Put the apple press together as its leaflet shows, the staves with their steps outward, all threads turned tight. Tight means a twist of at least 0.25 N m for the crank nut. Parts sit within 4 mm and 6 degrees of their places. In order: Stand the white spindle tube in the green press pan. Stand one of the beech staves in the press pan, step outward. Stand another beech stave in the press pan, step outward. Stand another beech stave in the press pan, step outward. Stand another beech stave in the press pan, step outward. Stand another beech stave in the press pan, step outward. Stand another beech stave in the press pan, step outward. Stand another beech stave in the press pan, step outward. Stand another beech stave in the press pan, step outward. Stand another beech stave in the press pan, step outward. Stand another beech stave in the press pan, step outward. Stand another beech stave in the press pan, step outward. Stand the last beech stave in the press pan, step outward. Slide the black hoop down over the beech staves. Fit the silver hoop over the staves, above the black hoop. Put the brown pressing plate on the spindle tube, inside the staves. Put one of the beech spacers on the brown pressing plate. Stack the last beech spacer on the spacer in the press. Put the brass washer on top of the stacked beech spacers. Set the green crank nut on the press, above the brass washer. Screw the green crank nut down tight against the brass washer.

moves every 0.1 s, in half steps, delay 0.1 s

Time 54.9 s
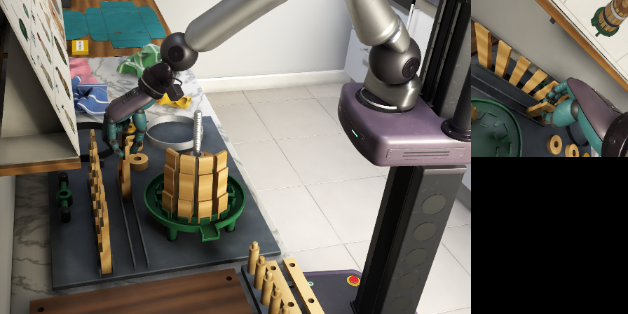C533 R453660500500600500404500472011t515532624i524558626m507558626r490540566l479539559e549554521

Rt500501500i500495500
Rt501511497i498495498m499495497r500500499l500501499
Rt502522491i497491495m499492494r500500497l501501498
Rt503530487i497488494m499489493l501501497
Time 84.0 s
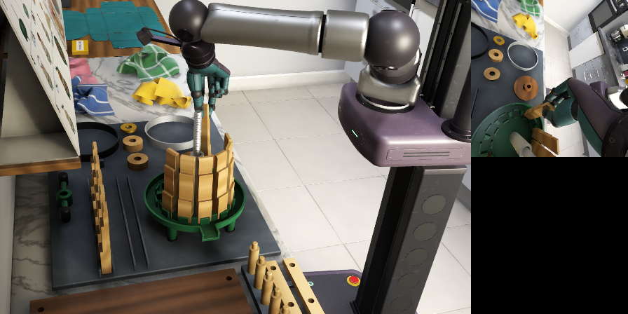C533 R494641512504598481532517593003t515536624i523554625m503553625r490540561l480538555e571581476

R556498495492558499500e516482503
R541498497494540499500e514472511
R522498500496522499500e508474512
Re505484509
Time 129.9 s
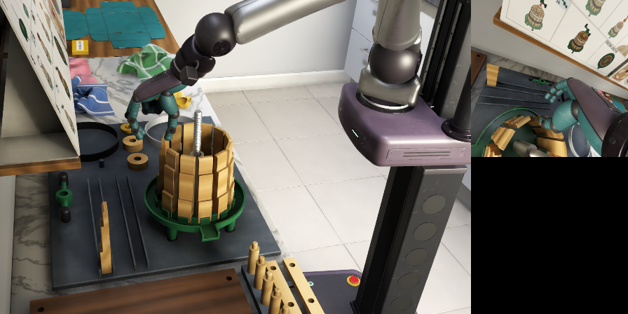C533 R468641483501600499401501511039t515520624i524574626m506573626r491539564l479539559e574551500

R441548383500452502500r499501501
R458576414500454502500
R474592449500460502500r500501501
R473578467498472502500
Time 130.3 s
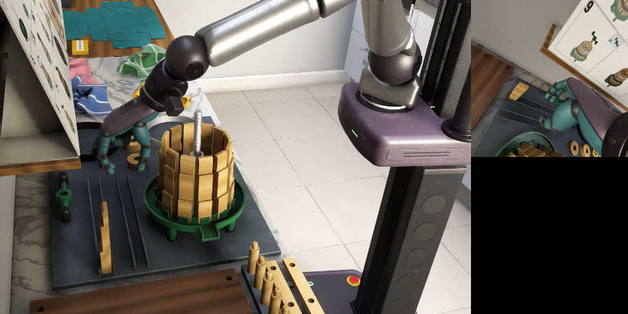C533 R458648463501600501401501484038t515520624i524574626m507573626r490540565l479539559e561560498

R465550470e451550488
R462526471e466548482
R471514477e477540482
R484506487e487524492
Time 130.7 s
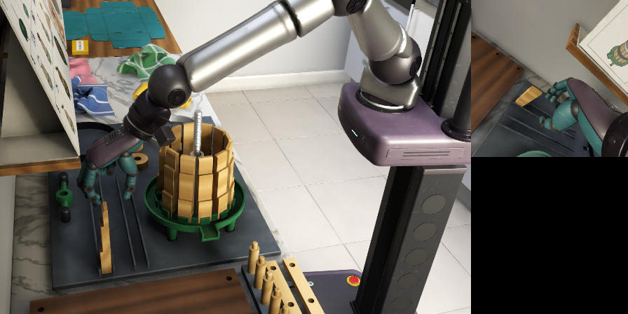C533 R452659456501600500404501472038t515520624i524574626m507573626r490540566l479539559e551569497

Re492512497
hold
hold
R505498495t500505500i500495500m500494500
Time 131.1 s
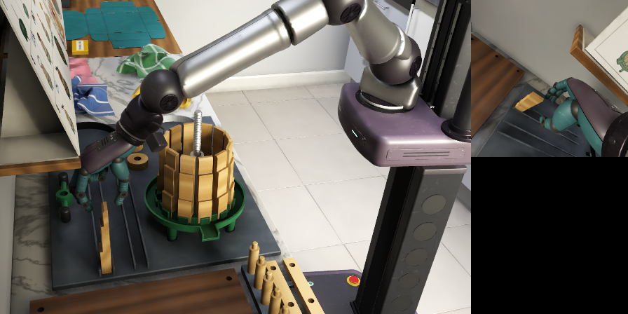C533 R450660455500600500404500472038t515520624i524574626m507573626r490540566l479539559e550571496

R507498485
R511498469500498502500i500494500m500494500
R513498458t500504500i500494500m500494500
R513498460500496500500t500504500i500494500m500494500
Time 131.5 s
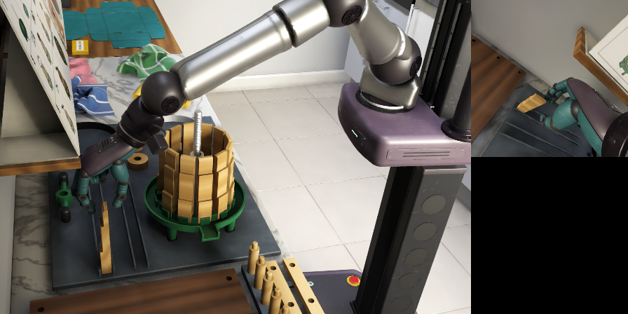C533 R451660451500600500404500471027t515525624i524568626m506567626r490540566l479539559e551572494

R509498469t500504500i500494500m500494500
R505498483t500504500i500494500m500494500
R505498493t500504500i500494500m500494500
Rt500504500i500494500m500494500
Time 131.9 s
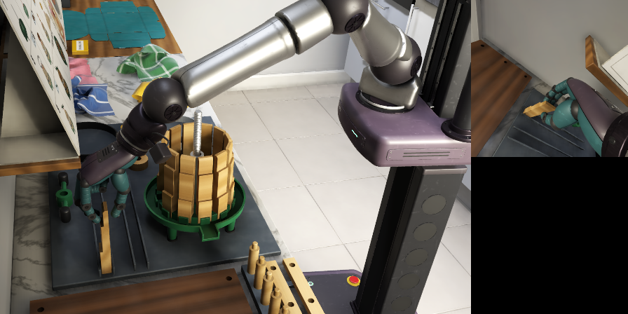C533 R452660446500600500405500470017t515529624i524561626m506560626r490540566l479539559e551573493

Rt500505500i500494500m500494500
Rt500505500i500494499m500494499
Rt500501500i500497499m500498499
Rt501511496i498495498m499495497r500500499l500500499
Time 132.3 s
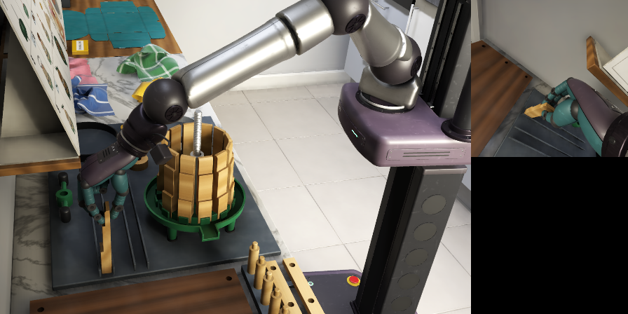C533 R452660446500600500405500470006t515533625i524554626m507554626r490540566l479539559e552574492

Rt502522491i497491496m499491494r500500497l500500497
Rt503529487i497487494m499487492
Rt503527489r500500497l501500497
Ri497487494m497486493r500500497l501501498
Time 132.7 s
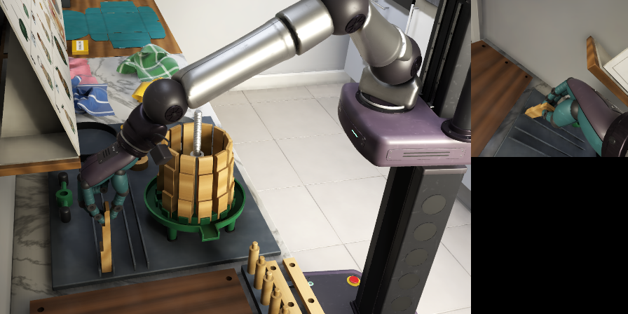C533 R452660446500600500405500470003t516535624i524553625m509553625r491540563l479539557e552574492

Ri496488495l501501498
Rt503527488l501498499
Rm498487493
hold
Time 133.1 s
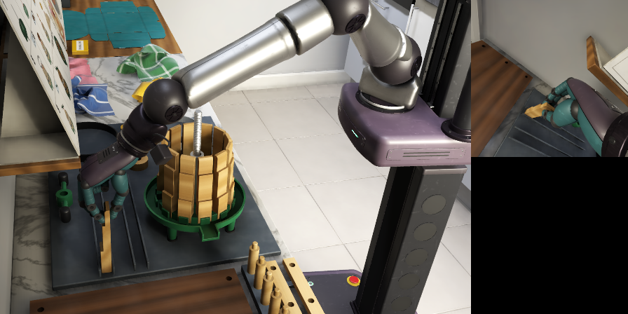C533 R452660446500600500405500470003t515535624i522554625m507552625r491540561l480539555e552574492

Ri498487494
Rt502527488m496490494
hold
hold
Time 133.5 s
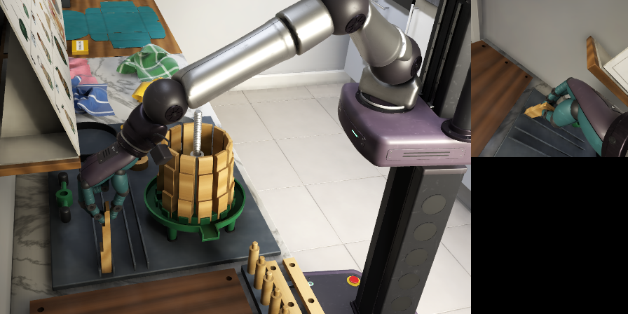C533 R452660446500600500405500470003t516535624i523553625m508553625r491540561l480538555e552574492

hold
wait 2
R507486505499500506500
R513474506496500510500
R523456508495500517500
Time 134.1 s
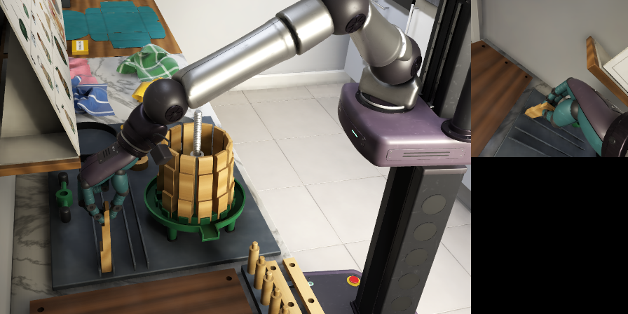C533 R453659446499600500405499470003t515535624i522554625m505553625r491540561l480538555e553572492

R530444515495500517500
R531442534503500507500
R527446559512498490500
R524446587522498475500
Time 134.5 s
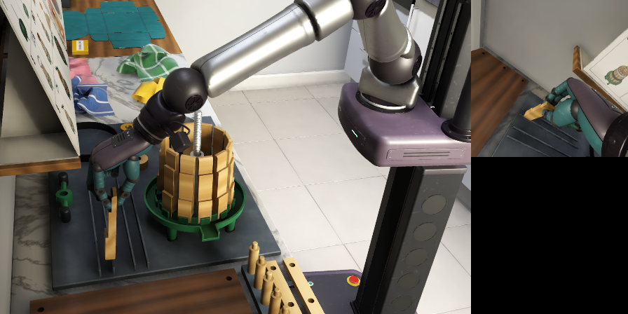C533 R456652448491600498405491470003t515536624i523554625m505553625r491540560l480538555e560565493

R525442604526496466500
R527442602528496464500
R529448592526496468500
R534472573518496479500
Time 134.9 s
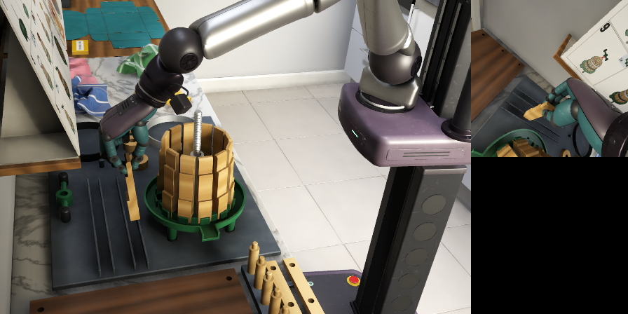C533 R461642464507599512406511468003t515536624i523554625m505553625r491540560l480538555e559558502

R537496555
R536510539
R526510527
R516506515
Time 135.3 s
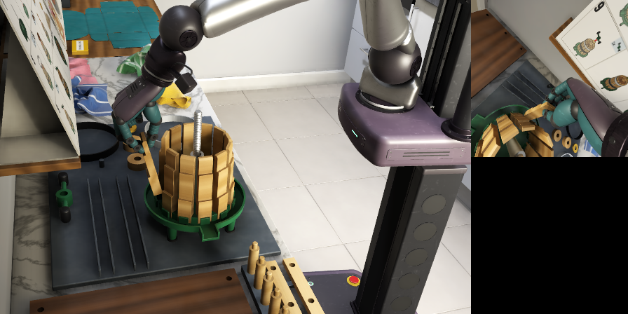C533 R468640475516597519408522468003t515536624i523554625m505553625r491540560l480538555e562553507

hold
hold
hold
R503506507498500502500
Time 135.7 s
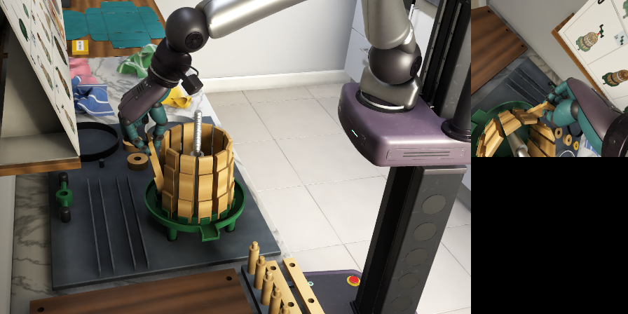C533 R469641476516597519408522468003t515536624i523554625m505553625r491540560l480538555e562552507

R505514509495500503500
R503518509
R503516505
R502512502
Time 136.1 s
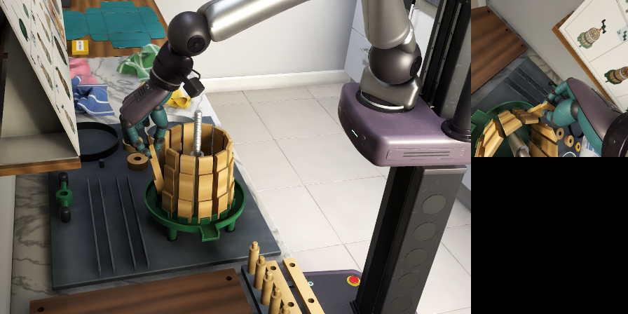C533 R469644477515597518408520468003t515536624i523554625m505553625r491540560l480538555e562552507

R504510501
R502504500498500502500
R504500503495500505500
R512498514486500512500
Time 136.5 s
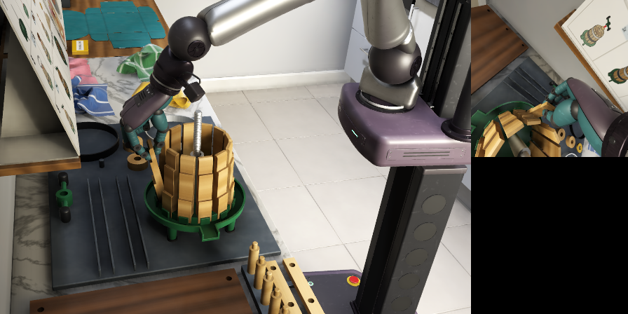C533 R469645477514598517407519467003t515536624i523554625m505553625r491540560l480538555e562552507

R526498529477500518500
R532502540472500522500
R532506540472500522500
R525514533479502517500
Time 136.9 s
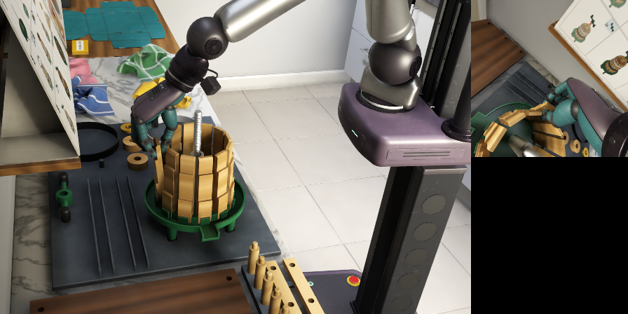C533 R472646481504600504406505466003t515536624i523554625m505553625r491540560l480538555e566547514

R517518521488502510500
R510514512
R505506505498500502500
hold
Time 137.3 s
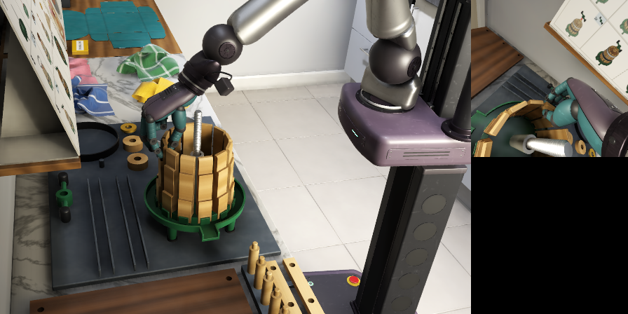C533 R474649483498600497406497466003t515536624i523554625m505553625r491540560l480538555e566544521

hold
R501498504
hold
Rt501514495i499493497m500494497
R502494502t499500500i500499500m500499500
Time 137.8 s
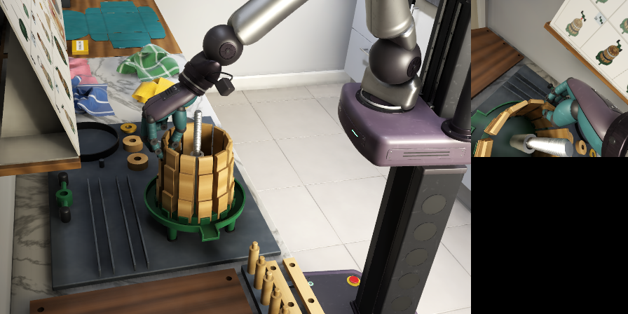C533 R474649483498600497406497466003t515535624i523554625m505554625r491540560l480538555e566544521

R502490502t500498500i500502500m500502500
R502484502t500496500i500504500m500504500
R502474502t500493500i500511500m500511500r500500501l500500501
R502456502t500493500m500510500r500500502
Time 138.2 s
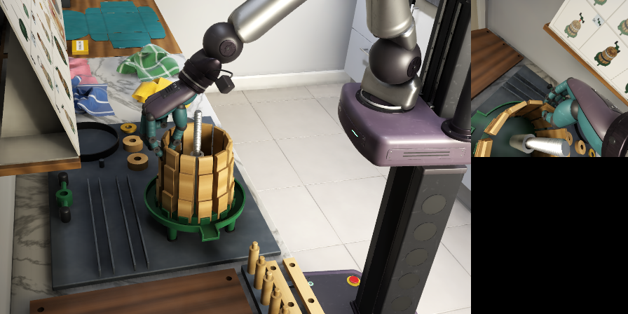C533 R474647483498600497406497466010t515532624i523557625m505557625r491540561l480538555e567543521

R502452502t500498500i501506500m501507500l499501504
R502464502m501502500r499500502l500501503
R495478519500512498500r499500502l500501503
R484480546503534494500r500500502
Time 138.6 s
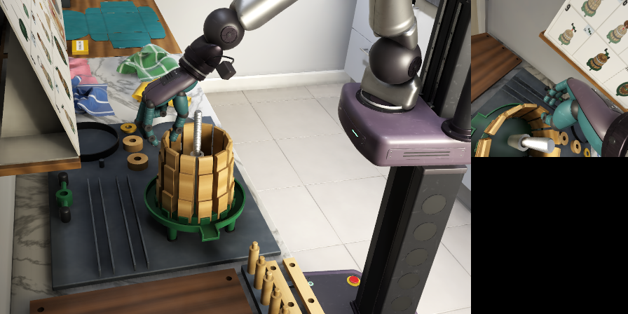C533 R474640484498600497406497467022t515528624i524565625m506566626r490540563l479538558e570542522

R470478580502560488500r500500502
R459476609503582482500r500500502
R452486626501596480500e484542424
R451500632499602480500e460556426
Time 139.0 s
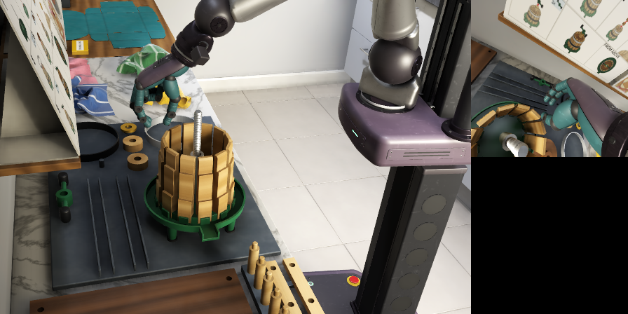C533 R469637497505600497400505502022t515528624i524565625m506566626r490540566l479539559e572543515

R454522630495604479500e433566438
R456546628491604480500e412576455
R456566627489604482500e395584472
R459578625487602484500e388590491
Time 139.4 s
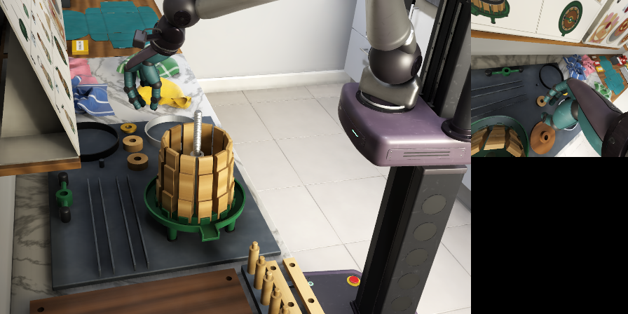C533 R460644521513598485426520565022t515528624i524565625m506566626r490540566l479539559e558557504

R461584623484602485500e385592511
R463586624482602489500
R463588622479602492500
R465588622478602496500
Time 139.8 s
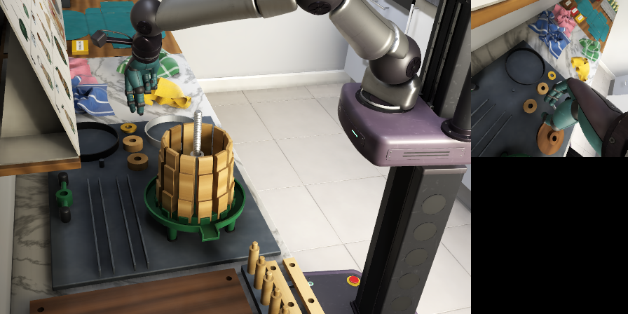C533 R453658542507595469479532592022t515528624i524565625m506566626r490540566l479539559e539573508

R468586616478600500500
R472580609479594503500
R477566591483578503500
R482548568487558504500
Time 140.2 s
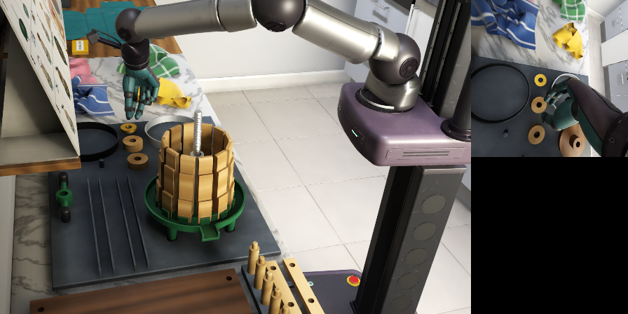C533 R447671558488591459525542587022t515528624i524565625m506566626r490540566l479539559e527583518

R489528541491536503500
R497514520
R501504508500506502500
hold
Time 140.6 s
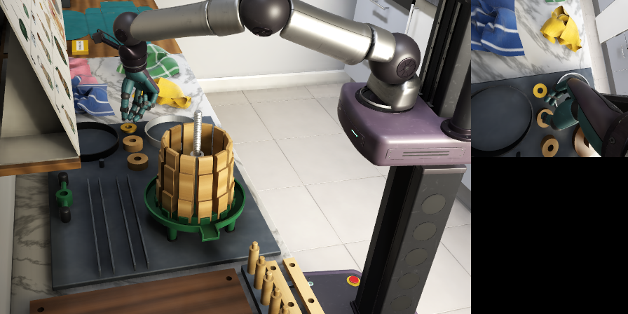C533 R444676565478588459542547578022t515528624i524565625m506566626r490540566l479539559e522589526

R502498500
R502498500500500500500
B501499500
B505492500
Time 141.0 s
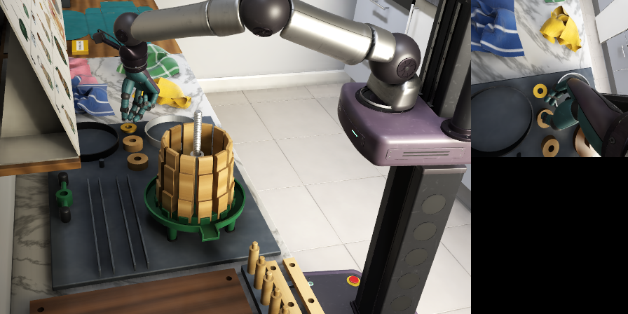C533 R444676565478589459542547578022t515528624i524565625m506566626r490540566l479539559e522589525

B512480499
B518470499
B518469499
B513478500
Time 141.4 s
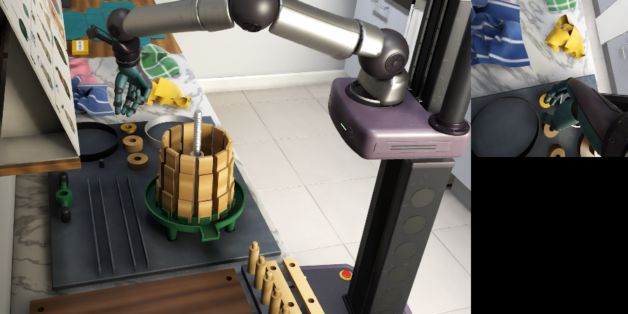C533 R437676574478589459543546578022t515528624i524565625m506566626r490540566l479539559e516589533

hold
hold
hold
hold
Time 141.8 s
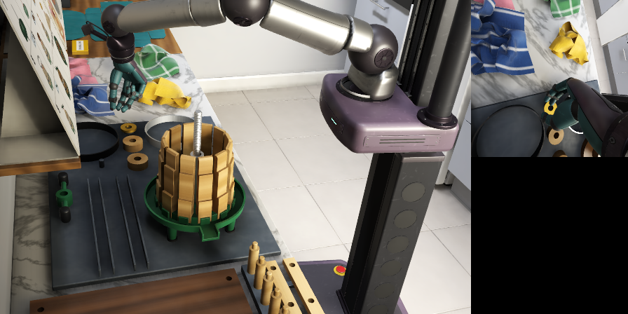C533 R435676577477588459542547578022t515528624i524565625m506566626r490540566l479539559e512588537

hold
hold
hold
hold
R492508497
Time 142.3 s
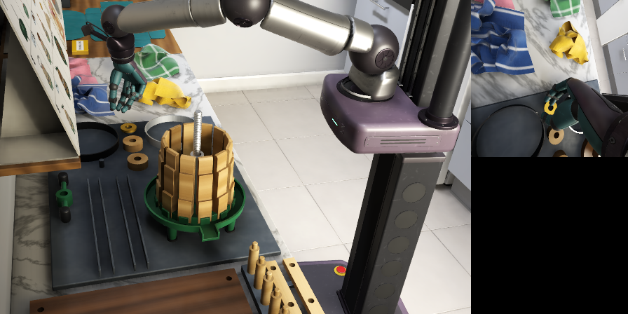C533 R435676577478589459543547578022t515528624i524565625m506566626r490540566l479539559e512589537

R483520491
R474536485
R470542485505500497500
R478542488513500492500
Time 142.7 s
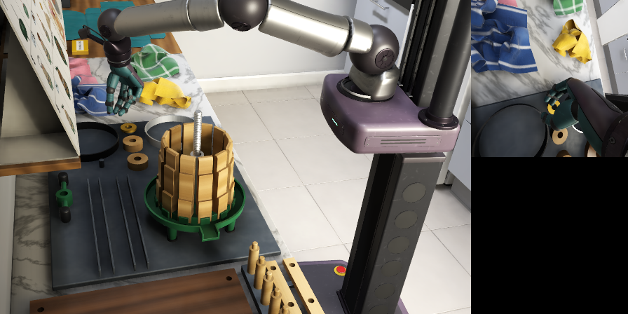C533 R432679576478589459543546578022t515528624i524565625m506566626r490540566l479539559e511592538

R487538492524500488500
R495528491529500485500
R497522493531500485500
R499514496524500488500
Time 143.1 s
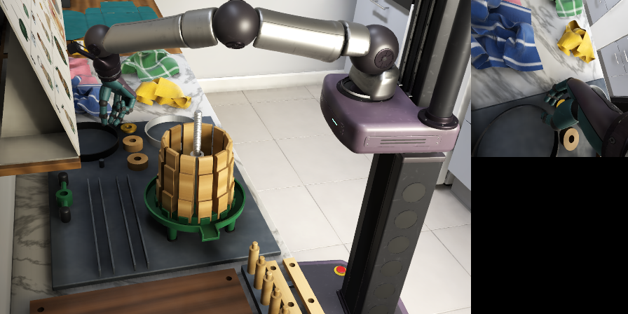C533 R429687574485595472546532583022t515528624i524565625m506566626r490540566l479539559e508605537

R500508498518500491500
hold
R502500502
hold
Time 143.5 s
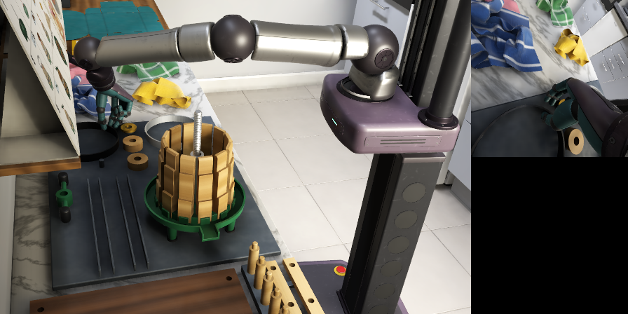C533 R429688574490598482547521586022t515528624i524565625m506566626r490540566l479539559e507610537

hold
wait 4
R502500498
hold
hold
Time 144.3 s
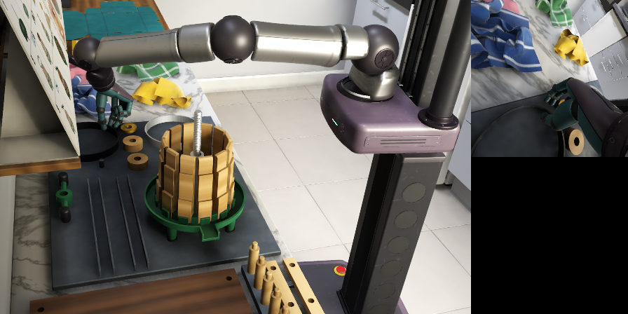C533 R429689574490598482547521586022t515528624i524565625m506566626r490540566l479539559e507610537

Rt500503501i500495500m500494500
hold
Rt500504500i500495500m500494500
Rt500506500i500495500m500494500
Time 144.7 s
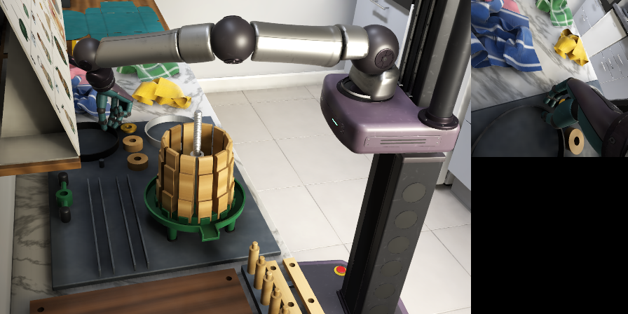C533 R429689574490598482547521586015t515531625i524561625m506560626r490540566l479539559e507610537

Ri500495500m500494500
Rt500505500i500495500m500494500
Rt500500499i500494500m500495500
Rt500502499m500498499
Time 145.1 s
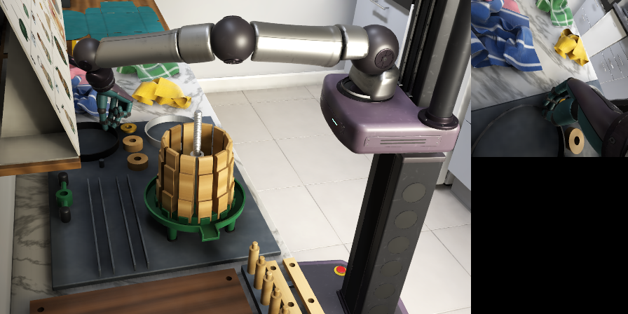C533 R429689573490598482547521586004t515535625i524555626m506553626r490540566l479539559e507610537

Rt501510497i499497498m500497497r500500499
Rt502521493i498493496m499492495r500500497l500501498
Rt504531486i497489494m499488493l501500497
Rt504530485i497487493m498486492r500500497l501500497
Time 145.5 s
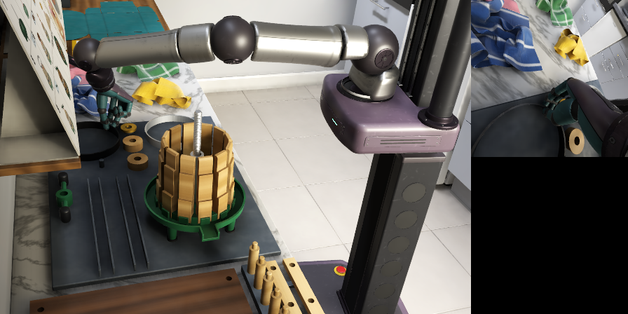C533 R429689573490598482547521586000t515539624i523552624m506551624r490540564l479539558e507610537

Ri497486493r500500497l501501498
Rm501486492r500500497l500500498
Rt502529485i495488494r500500497l500500498
Rt501530485r500500497l500500498
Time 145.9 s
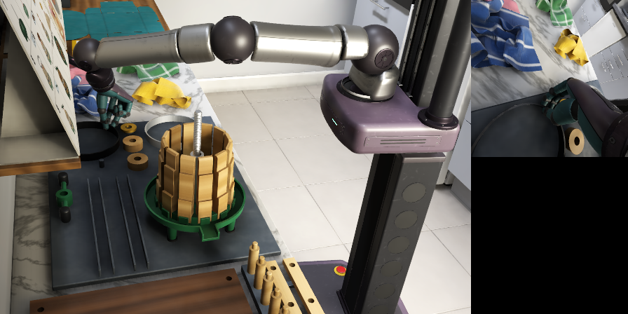C533 R429689574490598482547521586000t517539624i527550624m507551624r490540560l479539555e507610537

hold
Rr500501498l500501498
Rl502498501
hold
Rm497487493
hold
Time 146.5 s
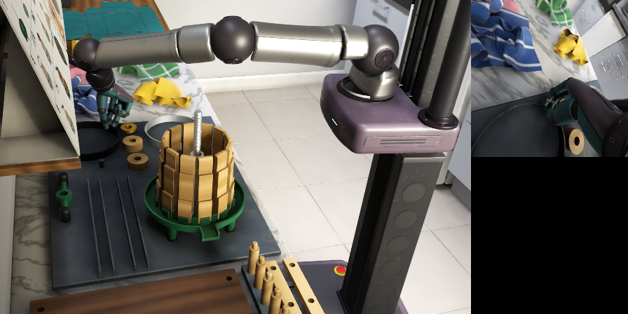C533 R429689574490598482547521586000t517539624i525550624m508551624r491541558l480538554e507610537

hold
Rm496487492
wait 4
R504494503493500505500
R503490505485500508500
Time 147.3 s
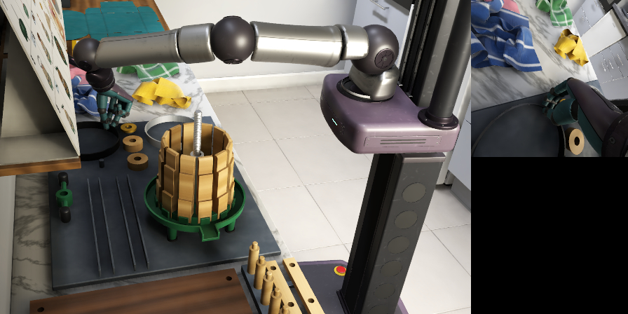C533 R429689574490598481547522586000t516539624i525550624m507551625r491541558l480538554e507609537

R507482507478500512500
R506476511475500514500
R510466514475500516500
R515458519475500514500
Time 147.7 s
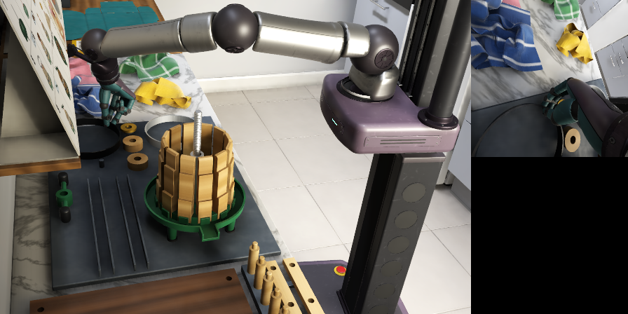C533 R429685574483593468545536582000t515539624i525550624m508552625r491541558l480538554e508601538

R533454522
R549452520491498505500
R547450498496486501500
R535446473500474500500e530450465
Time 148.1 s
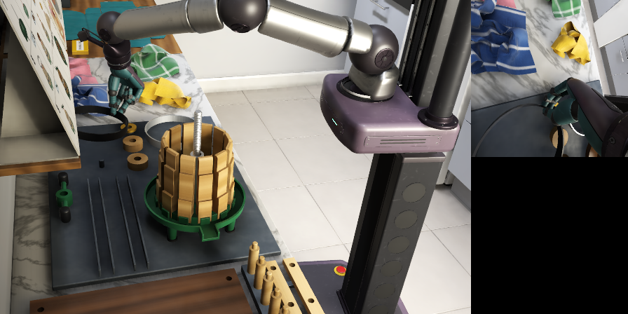C533 R436678577480590461542544580000t515539624i525550624m508552625r491541558l480538554e512589536

R525438447500460500500e536452457
R525430435502452498500e544446455
R526422427502446498500
R527418425502444498500
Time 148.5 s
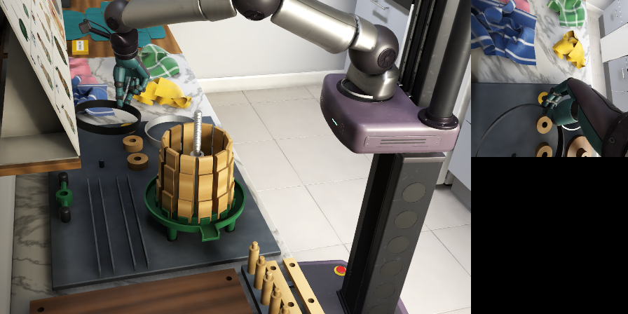C533 R440668568489591459523542588000t515539624i525550624m508552625r491541558l480538554e517582531

R527420425502442500500
R527420425502442500500
R527420425502444500500
R527420423502444500500
